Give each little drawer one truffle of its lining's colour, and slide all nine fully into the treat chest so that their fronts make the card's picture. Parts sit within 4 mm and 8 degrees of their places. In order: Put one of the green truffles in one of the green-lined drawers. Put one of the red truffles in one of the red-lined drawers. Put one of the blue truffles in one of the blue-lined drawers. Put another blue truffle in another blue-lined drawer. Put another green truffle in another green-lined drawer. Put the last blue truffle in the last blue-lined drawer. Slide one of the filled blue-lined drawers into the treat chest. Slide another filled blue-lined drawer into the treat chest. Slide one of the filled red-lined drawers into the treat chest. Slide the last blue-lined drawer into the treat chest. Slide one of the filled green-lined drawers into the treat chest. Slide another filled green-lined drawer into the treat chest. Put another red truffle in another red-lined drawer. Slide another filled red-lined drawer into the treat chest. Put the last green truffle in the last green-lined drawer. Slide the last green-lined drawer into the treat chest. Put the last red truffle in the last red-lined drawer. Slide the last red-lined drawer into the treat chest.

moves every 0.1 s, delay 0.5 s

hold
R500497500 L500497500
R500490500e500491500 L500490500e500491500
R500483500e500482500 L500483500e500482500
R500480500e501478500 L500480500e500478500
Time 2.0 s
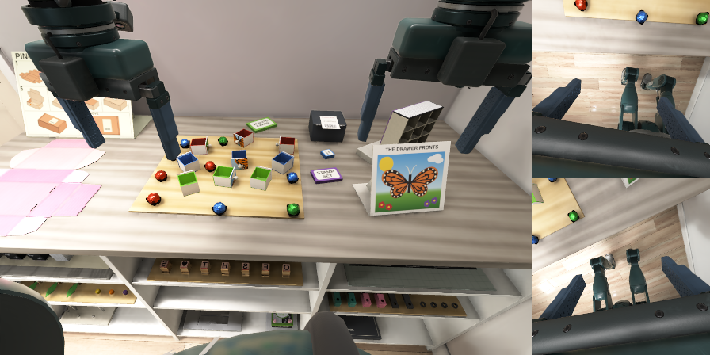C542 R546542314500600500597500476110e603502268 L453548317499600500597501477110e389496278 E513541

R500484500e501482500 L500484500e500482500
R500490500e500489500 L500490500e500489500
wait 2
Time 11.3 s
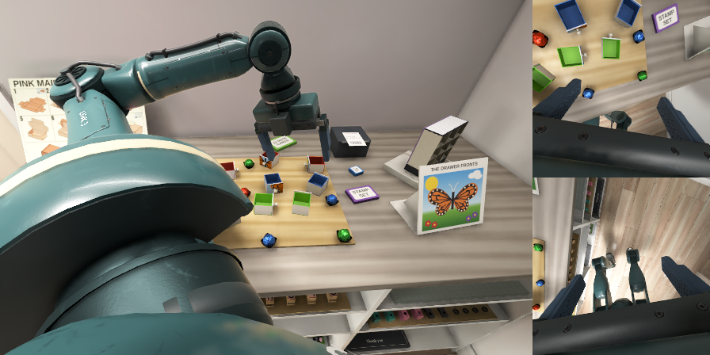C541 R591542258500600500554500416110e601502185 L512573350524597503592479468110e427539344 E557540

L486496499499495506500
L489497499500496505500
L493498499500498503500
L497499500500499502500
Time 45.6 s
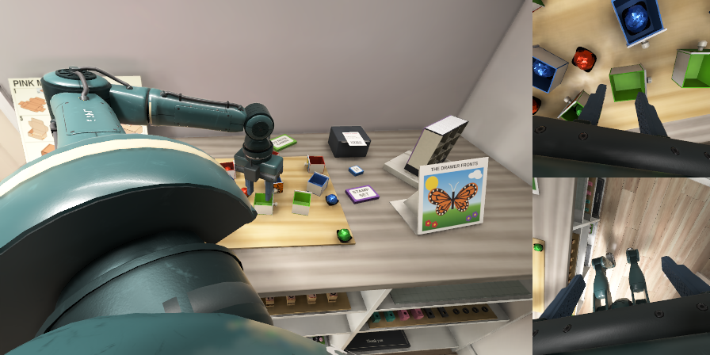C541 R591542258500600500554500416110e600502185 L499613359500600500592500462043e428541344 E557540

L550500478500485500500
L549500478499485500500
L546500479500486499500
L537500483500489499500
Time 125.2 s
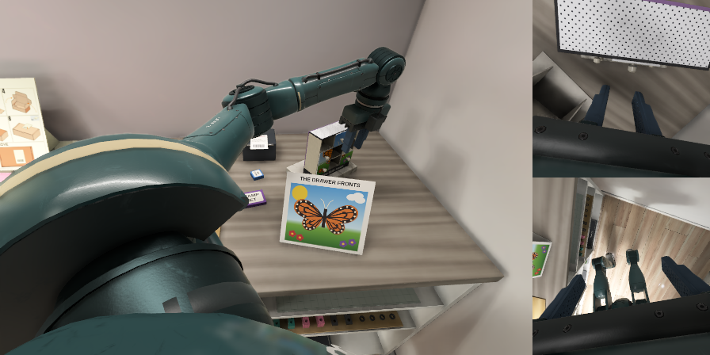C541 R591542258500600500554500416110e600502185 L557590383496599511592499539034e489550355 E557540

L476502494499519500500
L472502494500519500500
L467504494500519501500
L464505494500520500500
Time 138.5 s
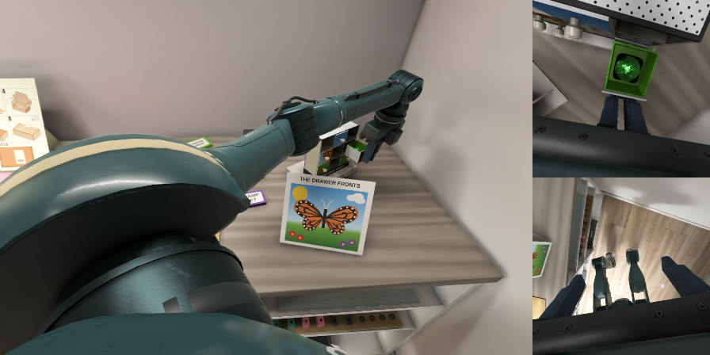C541 R591542258500600500554500416110e601502185 L573603388494599510584500555010e511554346 E557540

L497499505
L497500505
L497500505
L497500505
L497500505
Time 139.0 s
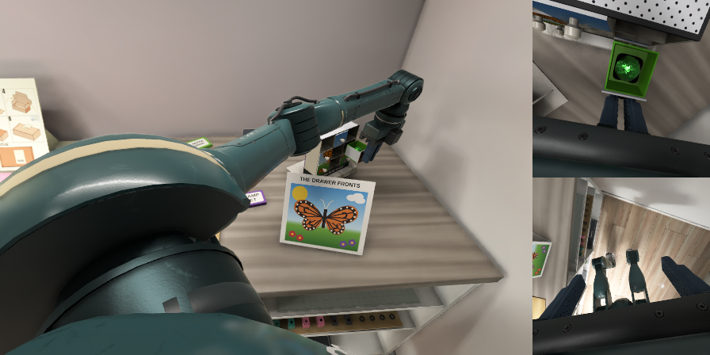C541 R591542258500600500554500416110e600502185 L573602389494599510584500555010e512554346 E557540

L497500504
L497500504
L497500505
L497500505
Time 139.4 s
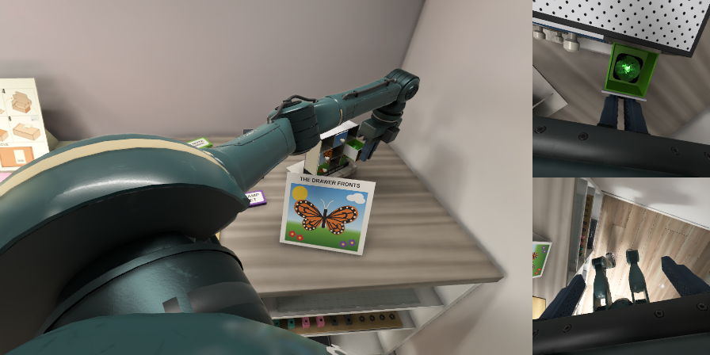C541 R591542258500600500554500416110e600502185 L572602391494599510584500555010e511553346 E557540

L497500504
L497500505
L497500505
L497500504
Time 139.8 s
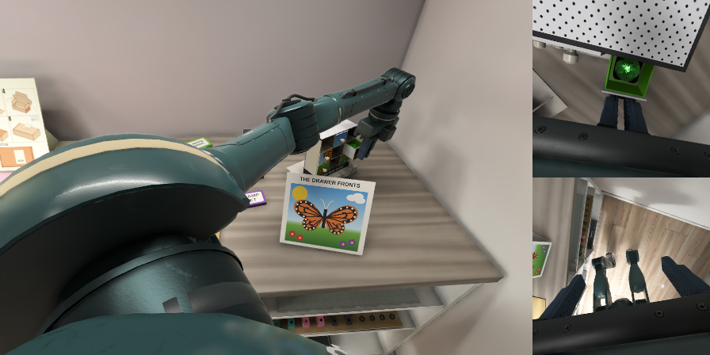C541 R591542258500600500554500416110e600502185 L570602393494599510584500555010e511553346 E557540

L497500504
L497500505
L497500505
L497500505
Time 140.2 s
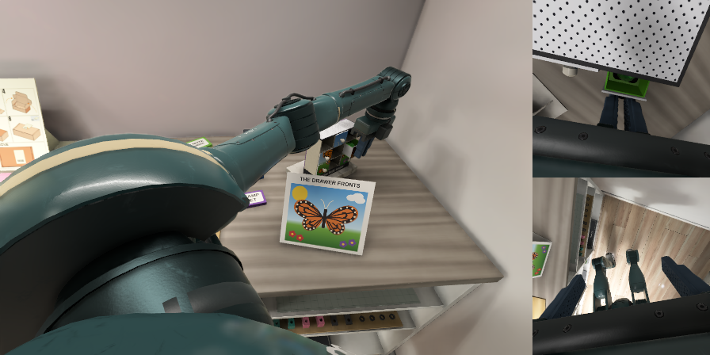C541 R591542258500600500554500416110e601502185 L569602395494599510584500555010e511552346 E557540

L497500505
L498500505
L497500504
L497500504
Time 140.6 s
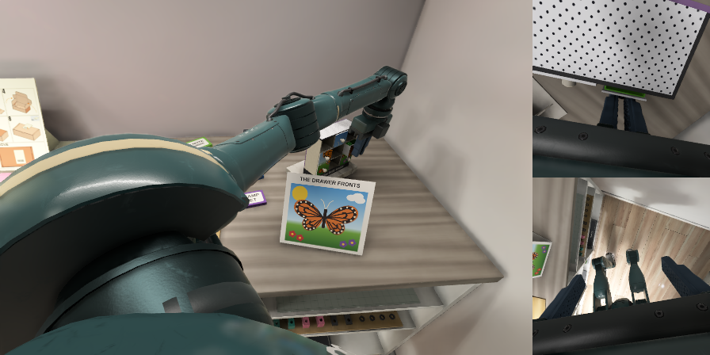C541 R591542258500600500554500416110e600502185 L568602396494599510584500555010e511552346 E557540

L497500505
L498500504
L498500503
hold
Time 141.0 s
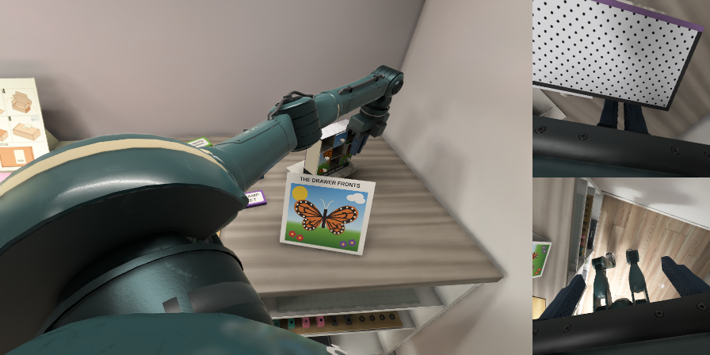C541 R591542258500600500554500416110e600502185 L567602398494599510584500555010e512551346 E557540

L499500501500500500510
hold
hold
hold
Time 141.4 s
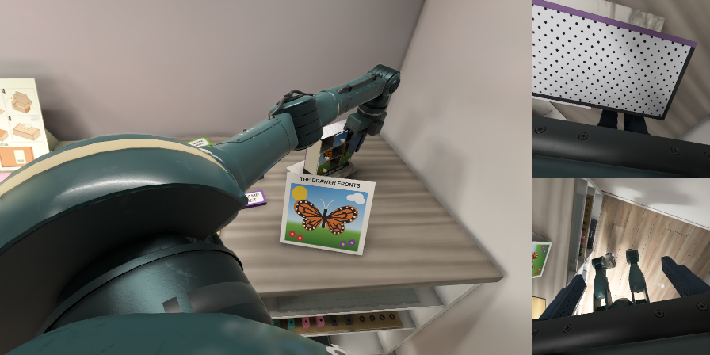C541 R591542258500600500554500416110e600502185 L566602400494599510584500555010e512551346 E557540

hold
hold
hold
hold
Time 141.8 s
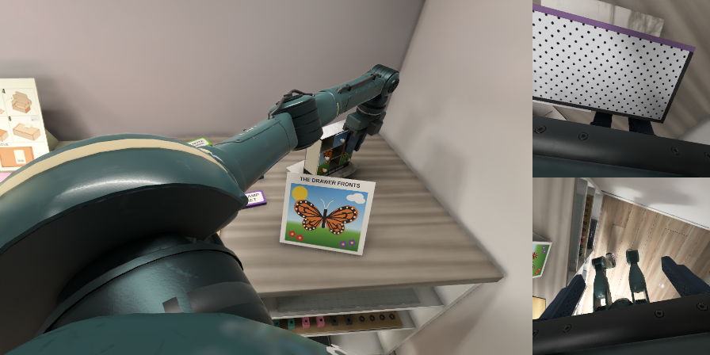C541 R591542258500600500554500416110e600502185 L566602400494599510584500555020e512551346 E557540

Le503506498
Le504510496
hold
Le505508495
hold
Le506508494
hold
Le508506493
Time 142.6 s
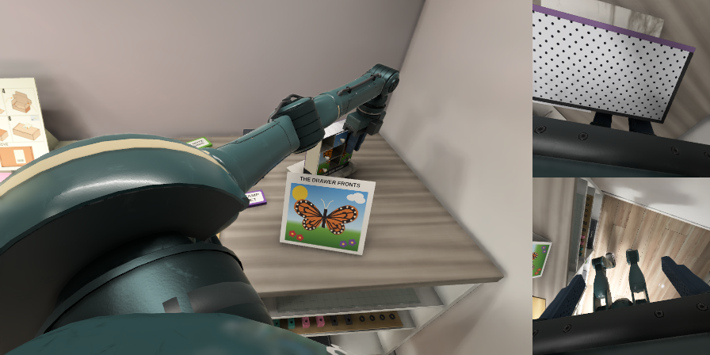C541 R591542258500600500554500416110e600502185 L565602400494599510584500555020e513553345 E557540

L500500500
Le507505493
Le507504493
Le508503493
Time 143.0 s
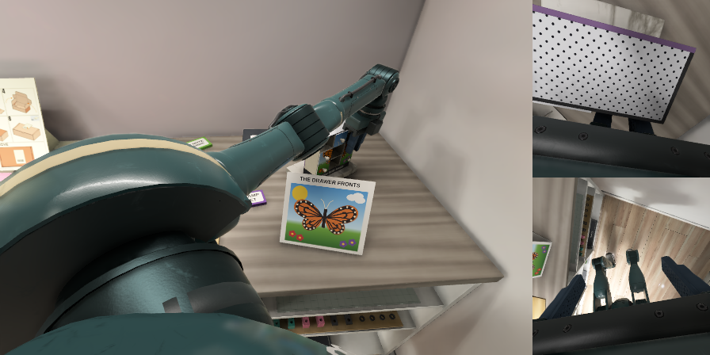C541 R591542258500600500554500416110e600502185 L566602400494599510584500555020e515556343 E557540

Le508501494
Le508500494
Le507500494
Le508500493
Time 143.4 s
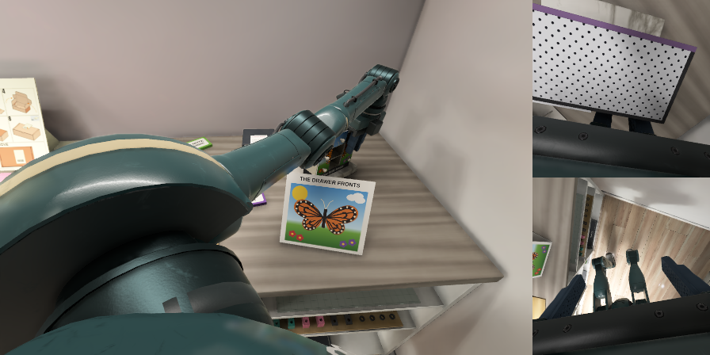C541 R591542258500600500554500416110e600502185 L566602400494599510584500555020e518558340 E557540

L500500500
L501500500500501500500e507497493
Le508495493
L501500499
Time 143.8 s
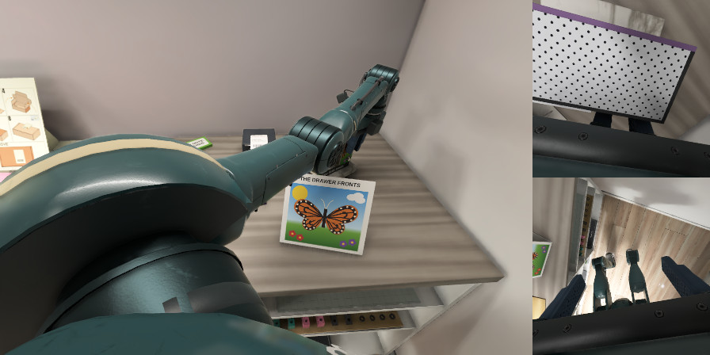C541 R591542258500600500554500416110e600502185 L565602400494599510584500555020e521558338 E557540

Le507496495
Le508495492
Le508493494
L501500499500500500514
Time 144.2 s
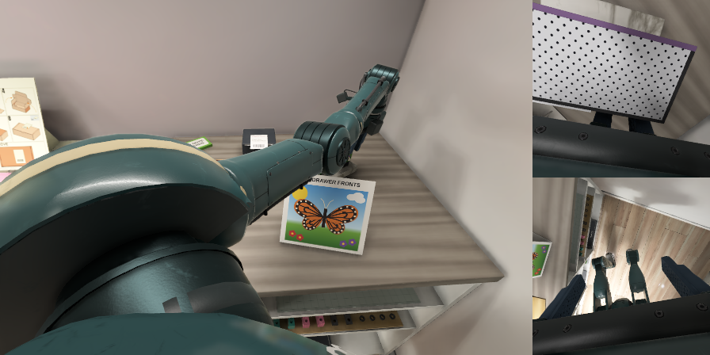C541 R591542258500600500554500416110e600502185 L566602400494599510584500554020e524557335 E557540

L506499492e510499488
L510497483500499500500e516505479
L509494473501494501500e522513468
L502492468502488502500
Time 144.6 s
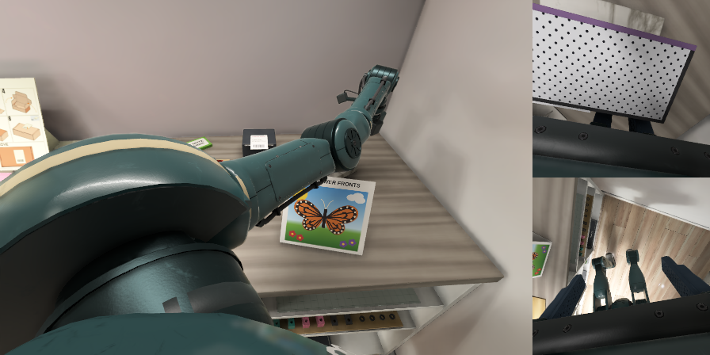C541 R591542258500600500554500416110e600502185 L566602400494599510584500554020e527555333 E557540

L495492470503483503500
L488492477503481503500
L483493482502481504500
L481494484502482504500
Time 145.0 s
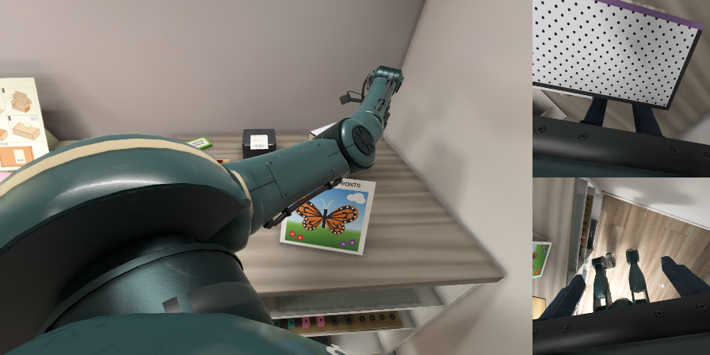C541 R591542258500600500554500416110e600502185 L568601396494599510583499555034e533557325 E557540

L477495485502482504500
L473496486502481504500
L468497488502481504500
L464498490501481504500
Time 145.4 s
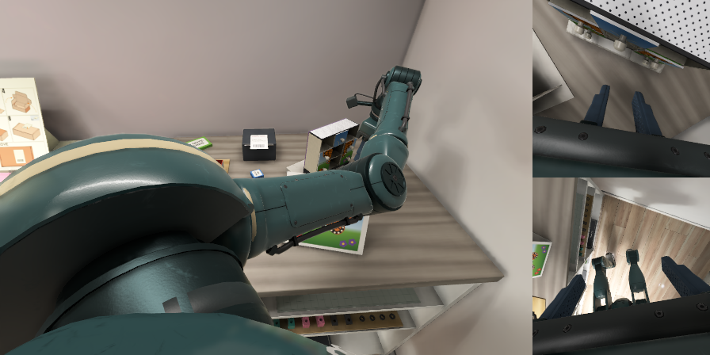C541 R591542258500600500554500416110e600502185 L565598384488599512568499573034e539564313 E557540

L460499491501482504500
L457500492501482504500
L453501493501482504500
L451501494500481504500e496508499
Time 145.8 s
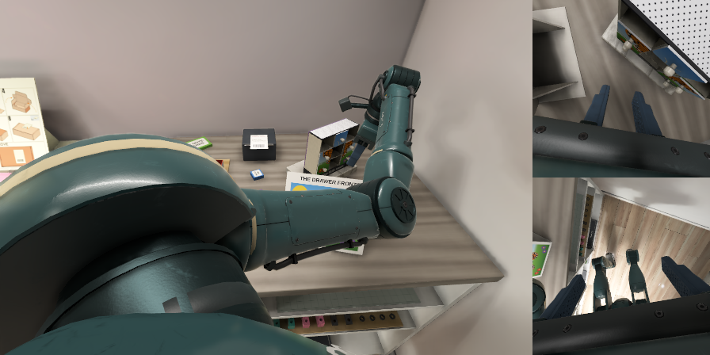C541 R591542258500600500554500416110e600502185 L555596378480597511546500589034e540569306 E557540

L448502495500481505500e497504501
L447502495500481505500e499500502
L446502495500482505500e501495504
L447502495499482504500e504488505
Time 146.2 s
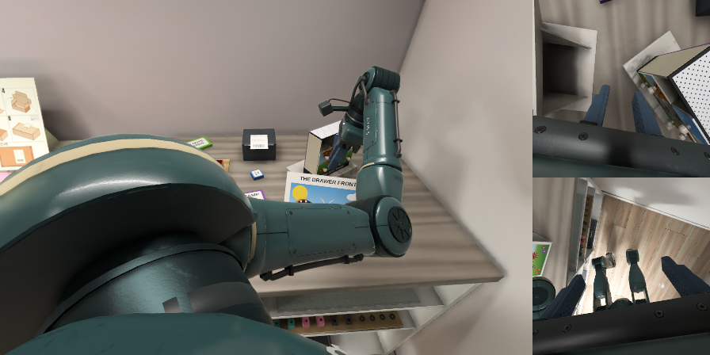C541 R591542258500600500554500416110e600502185 L538595374473596506521499598034e538575304 E557540

L449503496499482504500e505481509
L451504497499482504500e504479513
L454505497499482504500e499484517
L456506497498482504500e495488521
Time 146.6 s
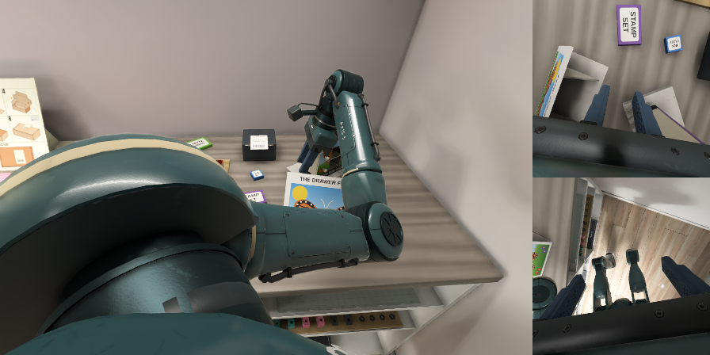C541 R591542258500600500554500416110e600502185 L516596372467594498494499600034e537575305 E557540

L458506498498482504500e492491523
L460507498498481504500e490490525
L462508498498481504500e487494525
L463509498498482504500e483500526
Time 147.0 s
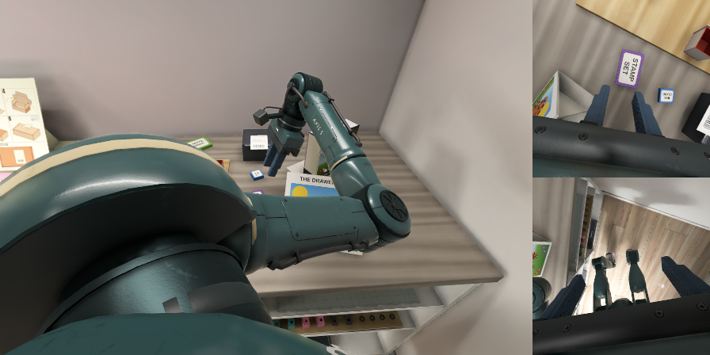C541 R591542258500600500554500416110e600502185 L495598370464593488468500595034e538568310 E557540

L464510499498482503500e482497527
L466510499497482503500e480494528
L468510499497482503500e477497527
L468510499497482503500
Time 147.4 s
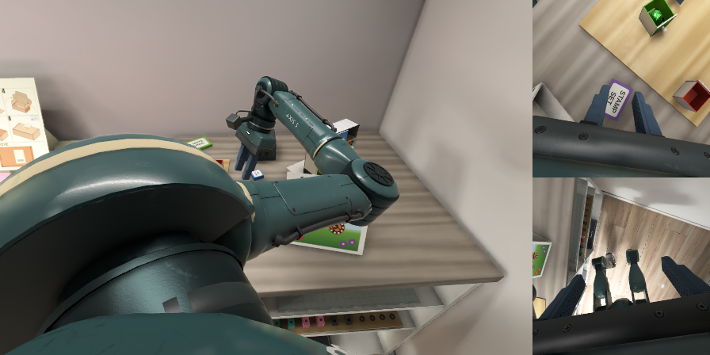C541 R591542258500600500554500416110e600502185 L478601369464590475443500582034e534564320 E557540

L469511500497482502500
L470511500497481502500e471494526
L471512500497481502500e470492525
L473512500497482501500e468497522
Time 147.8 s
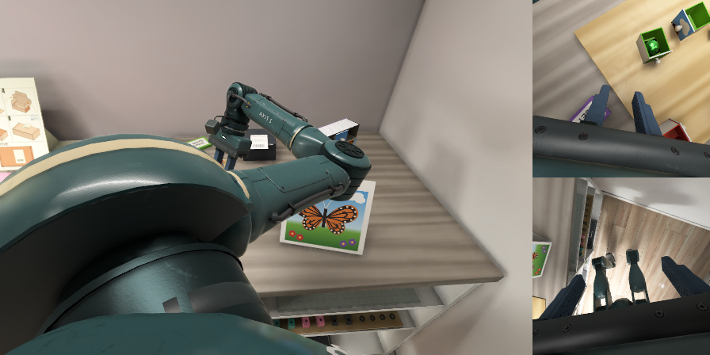C541 R591542258500600500554500416110e600501185 L463605368469587463424500565034e526563332 E557540

L476510500497485501500e470498518
L481508500498488501500e476492515
L489504500499493501500e486492509
hold
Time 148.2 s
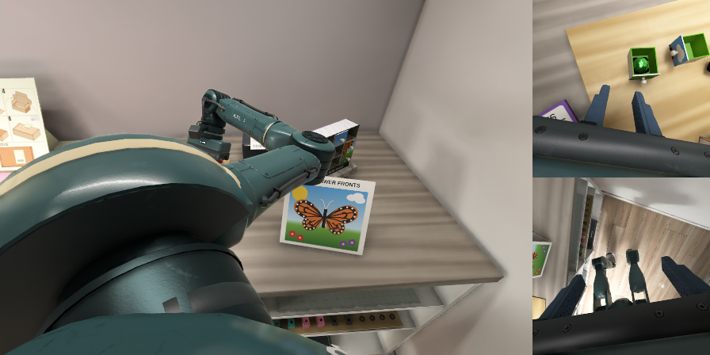C541 R591542258500600500554500416110e600502185 L449610368479584450408500539034e513562342 E557540

L500500500500500500500
hold
L500501500500500500484
L499508498
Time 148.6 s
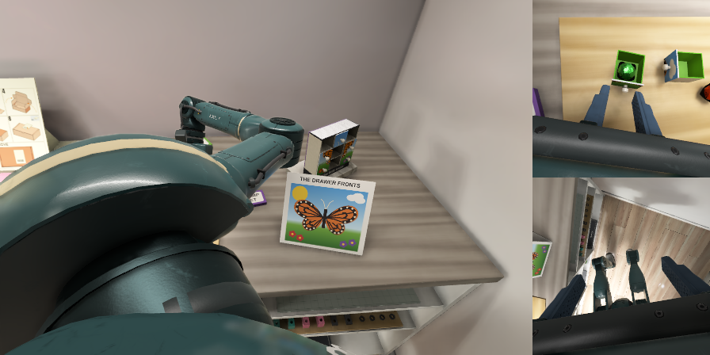C541 R591542258500600500554500416110e601502185 L441613368487582444402500522034e503561349 E557540

L499517496
L498522495
L499522496
L499515498
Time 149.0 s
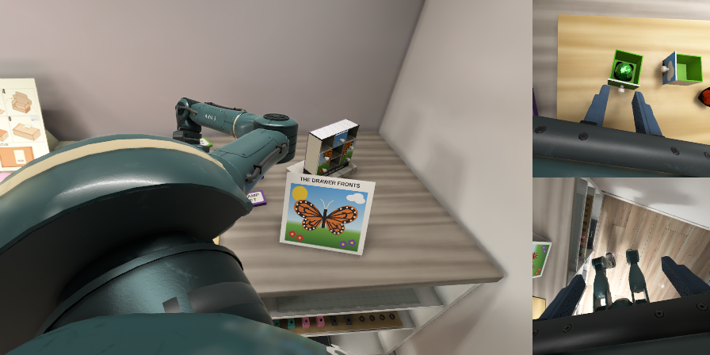C541 R591542258500600500554500416110e601502185 L441614368488582444402500521034e503561349 E557540

L500507499
hold
hold
L500500500500500500482
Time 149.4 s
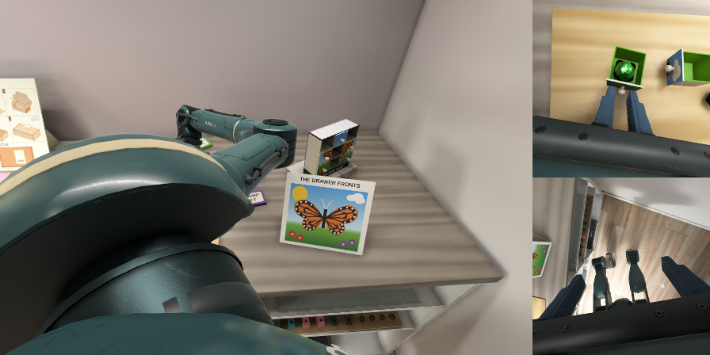C541 R591542258500600500554500416110e601502185 L440621366487582444402500521018e502565348 E557540

hold
hold
hold
hold
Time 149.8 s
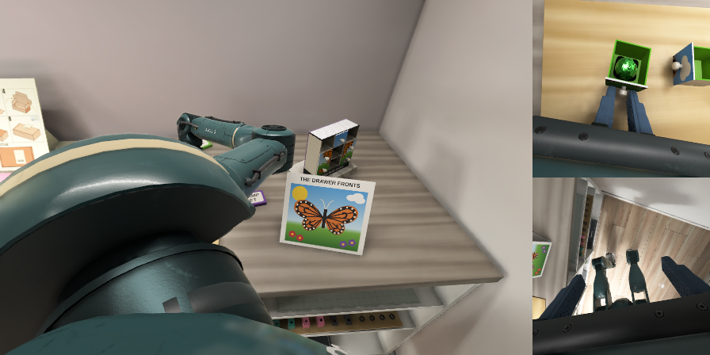C541 R591542258500600500554500416110e600502185 L440623366487582444402500521018e502566348 E557540

hold
L500490500500502500500
L501480500500505500500
L503474500500511500500
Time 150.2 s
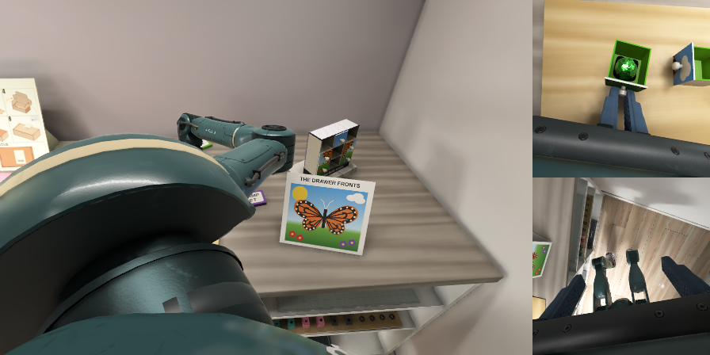C541 R591542258500600500554500416110e600502185 L440623366487582444402500521010e502566348 E557540

L505474500500515500500e520488494
L506477500499517500500
L507480500499518500500
L509484500500519500500
L514486500500518500500
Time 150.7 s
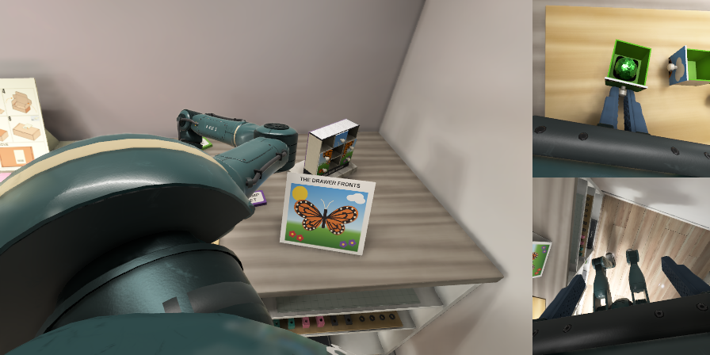C541 R591542258500600500554500416110e601502185 L440618366485582445403500526010e506564347 E557540

L520487501500518500500
L526488501499518500500
L532489500499519500500
L537490500500518500500e531493468
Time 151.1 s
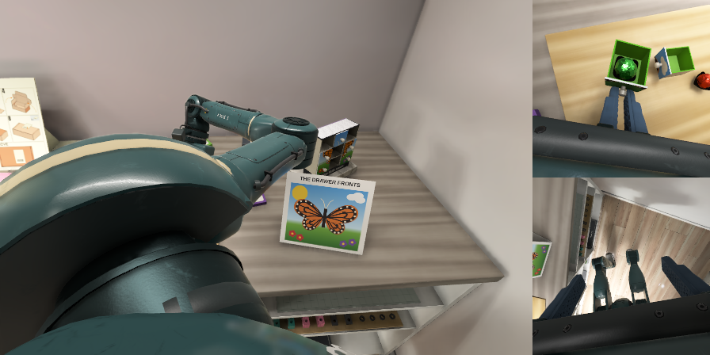C541 R591542258500600500554500416110e600501185 L443608366472582450413500549010e515560342 E557540

L542490501500518500500e530493465
L545491501500518500500e528492463
L548492501500518500500e525494462
L550492501500518500500e521494463
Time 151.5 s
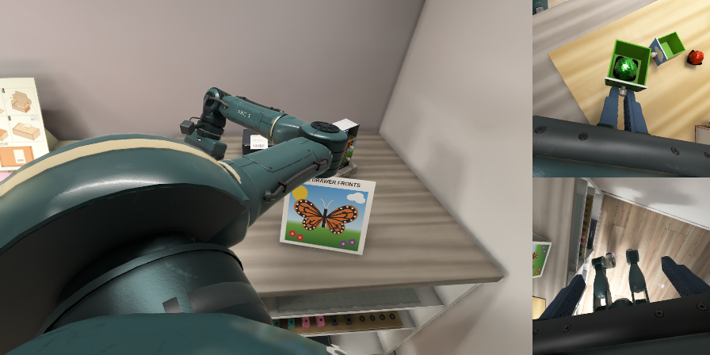C541 R591542258500600500554500416110e600502185 L452603366460582459429500571010e527558332 E557540

L552493501499518500500e518494464
L552493502499518500500e515493466
L552493501500517500500
L550493501500516500500e508502472
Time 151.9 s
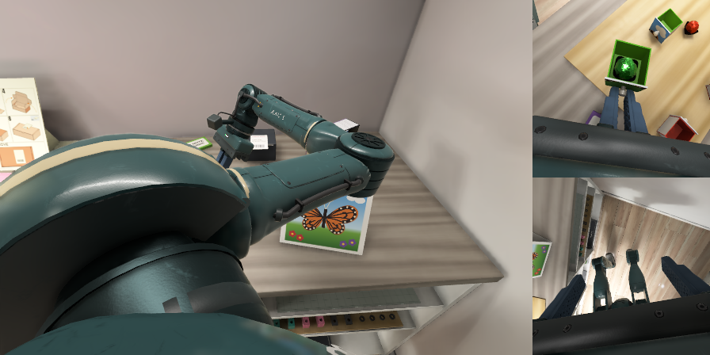C541 R591542258500600500554500416110e600502185 L469599367450582472451500587010e539556317 E557540

L540494501500513500500e500527480
L529497501500510500500e495536489
L524499501500509500500e494531492
L523498501500508500500e495521496
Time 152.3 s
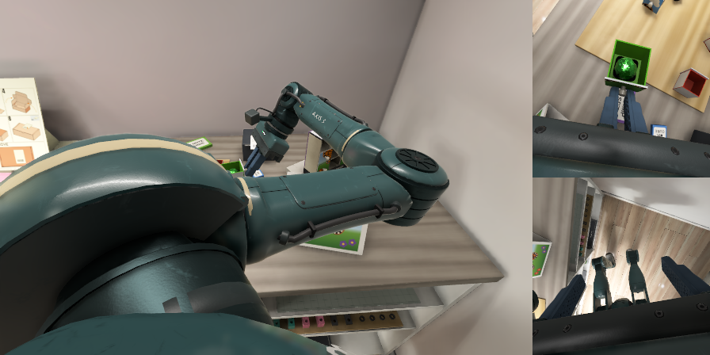C541 R591542258500600500554500416110e600502185 L491596367444582485475501597010e545553302 E557540

L528496500500509500500e495518496
L539495501499513500500e494518496
L549494501499517500500e494516497
L552493501500518500500e495513500
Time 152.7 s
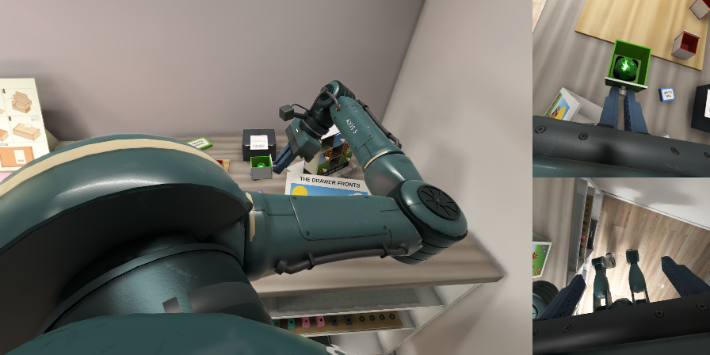C541 R591542258500600500554500416110e600502185 L507594368442581496493500600010e544564296 E557540

L553493502500518499500e497506502
L552495502500518499500
L550497503500518499500
L548499504500519500500
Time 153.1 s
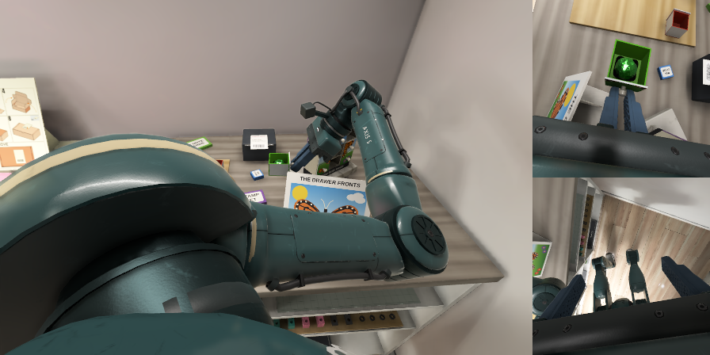C541 R591542258500600500554500416110e600502185 L521592368442581505509501600010e542571294 E557540

L543501505500518500500
L535505506500516499500
L527508507500514499500
L520509507500513499500
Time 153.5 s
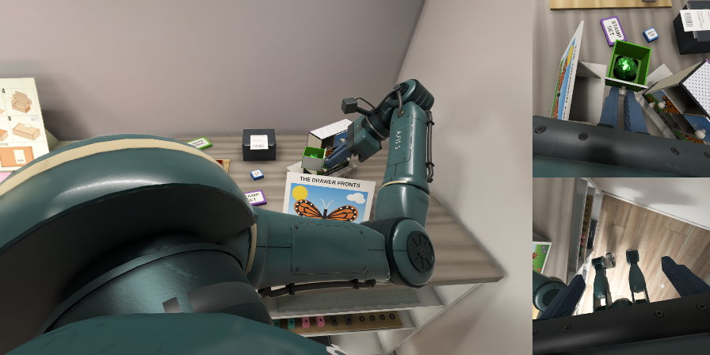C541 R591542258500600500554500416110e600502185 L543590368445581520535501594010e542571294 E557540

L514511506500511500500
L507515507501509500500
L503517508501508500500e495513501
L502517508500508500500e493516503
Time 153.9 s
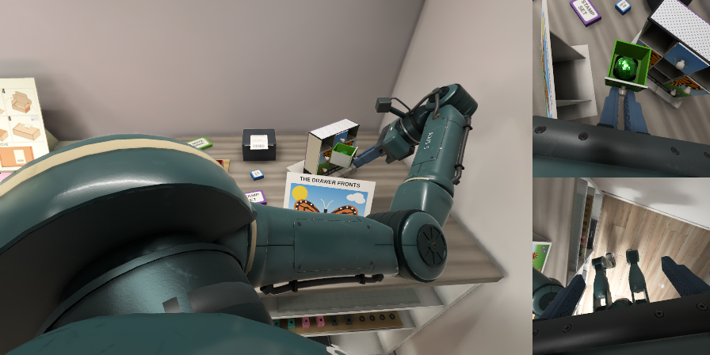C541 R591542258500600500554500416110e600502185 L559591370452581532556501583010e543568295 E557540

L501516508500508500500e491517505
L499516508500507499500e490518505
L497516508500507499500e490518505
L497517508500507500500e490517504
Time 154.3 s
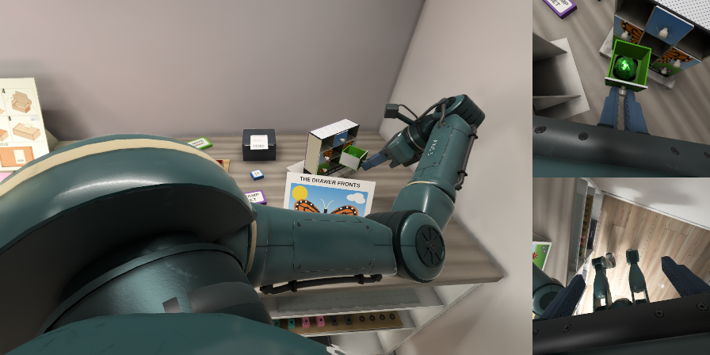C541 R591542258500600500554500416110e600502185 L565597373457581540568501573010e542571295 E557540

L497516508500507500500e492514503
L497515507500506500500e492512503
L497513506500505500500e492511503
L496512507500505500500e492511503
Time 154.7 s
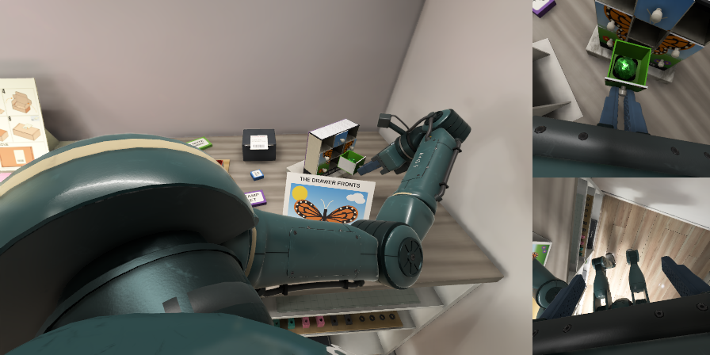C541 R591542258500600500554500416110e600502185 L565603377462581544576500565010e538578297 E557540

L497509506e494508503
L498505503500502500500
hold
hold
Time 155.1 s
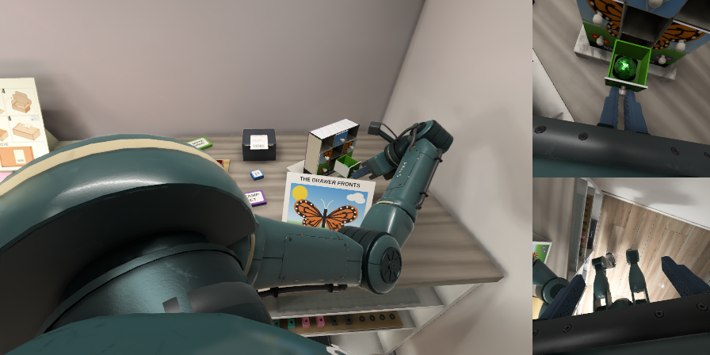C541 R591542258500600500554500416110e600502185 L564610379466581547582501558010e535584298 E557540

hold
hold
L499499502501499500500
L498499504501498500500
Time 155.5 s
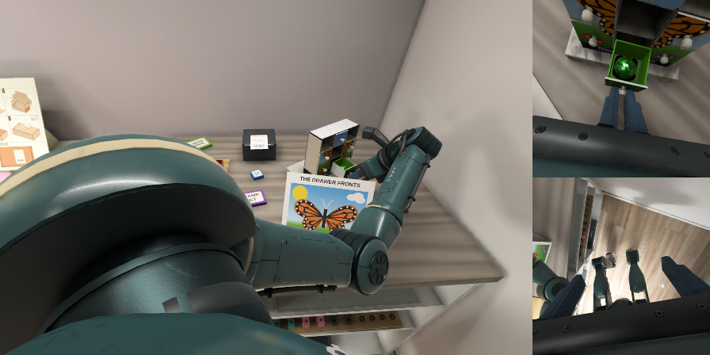C541 R591542258500600500554500416110e600502185 L562613381468581549584501554010e533586299 E557540

L497499505
L496500505
L497500505
L497500505
L497500505
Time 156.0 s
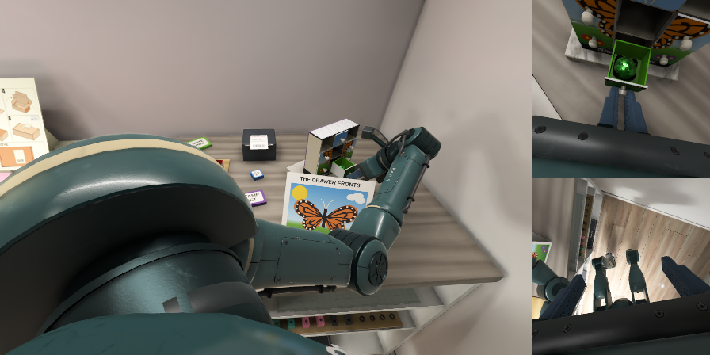C541 R591542258500600500554500416110e600502185 L562613382467581549583500555010e533586299 E557540

L496500505
L496500505
L497500505
L497500505
